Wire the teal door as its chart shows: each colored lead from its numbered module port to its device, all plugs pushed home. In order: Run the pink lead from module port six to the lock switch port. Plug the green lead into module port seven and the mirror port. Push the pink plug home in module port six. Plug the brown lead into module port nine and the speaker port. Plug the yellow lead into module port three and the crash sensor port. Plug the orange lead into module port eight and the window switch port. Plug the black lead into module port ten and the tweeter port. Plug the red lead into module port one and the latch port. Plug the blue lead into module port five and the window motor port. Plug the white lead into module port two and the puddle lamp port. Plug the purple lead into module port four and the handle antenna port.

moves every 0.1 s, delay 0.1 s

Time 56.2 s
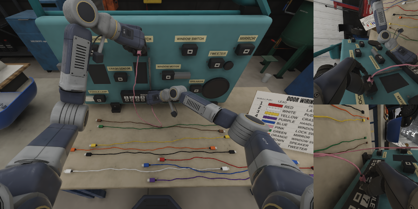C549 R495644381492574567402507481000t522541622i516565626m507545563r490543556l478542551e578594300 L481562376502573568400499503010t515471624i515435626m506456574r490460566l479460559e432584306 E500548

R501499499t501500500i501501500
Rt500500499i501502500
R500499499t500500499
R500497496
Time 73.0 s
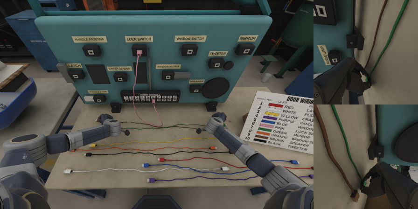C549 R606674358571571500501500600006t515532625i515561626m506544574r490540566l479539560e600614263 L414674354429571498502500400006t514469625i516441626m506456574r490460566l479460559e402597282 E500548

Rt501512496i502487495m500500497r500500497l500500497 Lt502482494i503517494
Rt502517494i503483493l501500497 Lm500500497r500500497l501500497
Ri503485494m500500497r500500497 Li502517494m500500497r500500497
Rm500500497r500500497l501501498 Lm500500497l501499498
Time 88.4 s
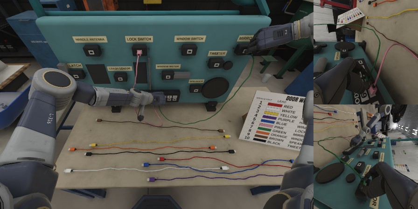C549 R604565382495573568401502490004t517533624i516559625m506545562r490543556l478542551e606559293 L504644381502572569400498505004t517467624i516442625m507455563r490457556l478458551e430558310 E500548

R497501507 L495500507
R497502509
R497502509501500498500
R497503510501500496500
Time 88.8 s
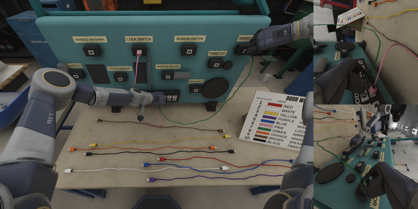C549 R604565383494573568401502490004t518533624i517559625m506545562r490543556l478542551e605558294 L504644381502572570400498505004t517467624i516442626m507455563r490457556l478458551e430558311 E500548

R497503508500500496500 Lt499472488m500500499
R498503506500501497500
R499503506500501501500
R500502506501500505500
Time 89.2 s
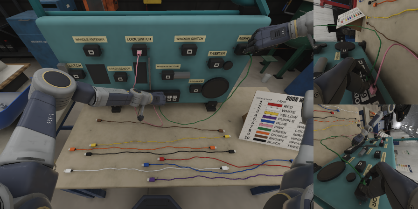C549 R603565384498573568401507490003t519534624i516559625m506545562r490543556l478542551e604558294 L504644381502572570400498505004t516467624i516442626m507455563r490457556l478458551e430558311 E500548

R500502506501500507500
R499502506500500507500
R498502506500500501500
R496502506501501496500
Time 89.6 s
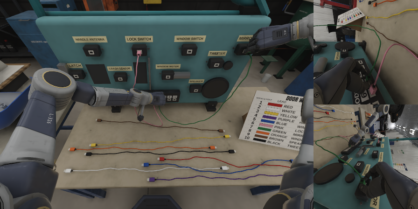C549 R604565384491573568401498489003t519534623i516559625m506545562r490543556l478542551e604557295 L504644381502572569400498505004t516467624i516442626m507455562r490457556l478458551e430558311 E500548

hold
R498502506t499528488
R498502506500500500500
hold
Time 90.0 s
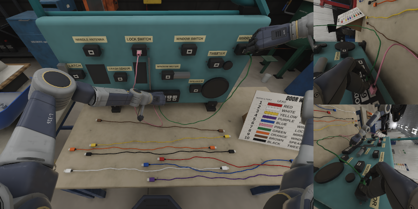C549 R603565384494573569401502490003t519534624i516559625m506545562r490543556l478542551e604557295 L504644381502572570400498505004t516467624i516442626m507455562r490457556l478458551e430558311 E500548

hold
R498501502 L497500503
R498500499 L499499499
R498499498e505503495 L499499497t499472488i506531483
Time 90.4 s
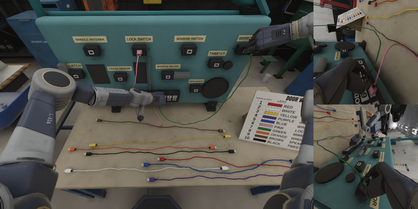C549 R603565383494573568401502490003t518534624i516559625m506545562r490543556l478542551e605559293 L504644381501572570400498504004t516467624i516442626m507455562r490457556l478458551e429558310 E500548

R498498497 L499498496
R498498497 L499498496
hold
hold
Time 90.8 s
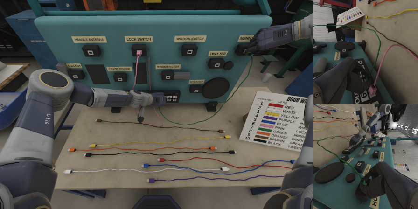C549 R603565382494573568401502490003t518534624i516559625m506545562r490543556l478542551e606560290 L504644379501572570400497504004t515467624i516442625m507455562r490457556l478458551e428559308 E500548

hold
R498499499 L499499498
R499499500t499521492i504477490 L499499499t500478492i504524489
R499499501t499507498i501492498 L499499500t500492498i502508497
Rt500499500i500501500 L500499501t500501500i499499500
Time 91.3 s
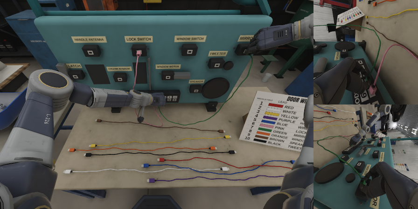C549 R604565382494573568401502490004t518534624i516560625m506545562r490543556l478542551e606559291 L504644379501571570400497504004t515467624i518442626m507455562r490457556l478458551e428559309 E500548

R499499501t500498500i500502500 L500500501500500500500t499502500i498498500
Rt500497500i500503500 L499500500t499503500i499497500
R498499499t500497500 L498499499
R498497496 L498497496
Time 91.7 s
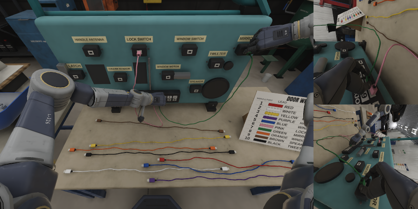C549 R604565383494573569401502490008t518531624i516563626m506545562r490543556l478542551e606559291 L504645379501572570400497504008t515470624i516438626m507455562r490457556l478458551e428558309 E500548

R499493491t499498500i500501500m500499503r500499502l500499502 L498493492t500502500
R499491487t498499501m500499504r500499504l501498503 L496491488t500503500
R499492488i500501500m500499508r500497505l501498505 L492491488500498499500
R498494492t498500500m500500505r500499506l500499503 L488494490500497499500t500499500i499498500m500500502r500501502l500501501
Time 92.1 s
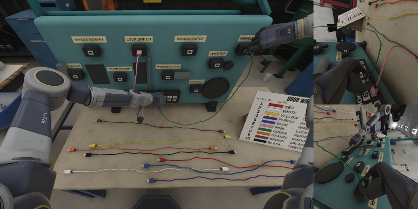C549 R604563379495573569401502490011t517528624i516564626m506544565r490541559l478540553e608560289 L503642376501571570400497504011t514472624i516437626m507455562r490457556l478458551e424556307 E500548

Ri499501500m500500503l500500502 L484497493500497499500m500503504r500500504l500500503
Rm500500502r500501503l500500502 L483499495501498498500m500501505r500501504l500501503
Rm500500502r500500502 L487500496501498498500m500501507r501503504l501502506
Rm500500502r500500502l500500502 L491499497r500502504
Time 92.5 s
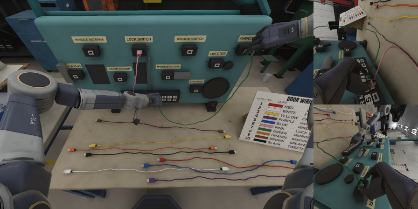C549 R604562379494573569401502490011t515529624i515566626m506543570r490541564l478540557e608560289 L497641374500571570400500499010t515471624i515435626m507456567r490458560l478459554e416559304 E500548

Rm500500502 L495499497500499500500m499499504r500502503l500500503
Rm500500502l501500501 Lm499500502r500500502l500500502
Rm500500502l501500501 Lm500500502r500500502
Lm500500502
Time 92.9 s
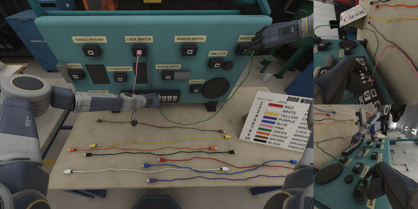C549 R604562379494573569401502490011t515529624i515566626m506543573r490541566l479539559e608560289 L495641373499571571400500498010t515471624i515435626m506457572r490460564l478461559e415559304 E500548

L499500500m500500502r500500502
L499502503
L500505505
L500507507
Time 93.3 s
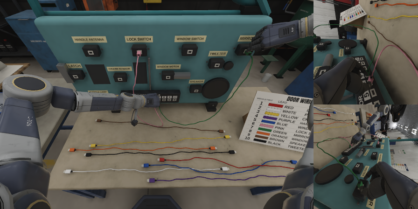C549 R604562379494573569401502490011t515529624i515566626m506543574r490541566l479539559e608560289 L496642375499571570400500498010t515471624i515435626m506457574r490460566l478461559e416560304 E500548

L499507507
L499506506
L499504504
hold
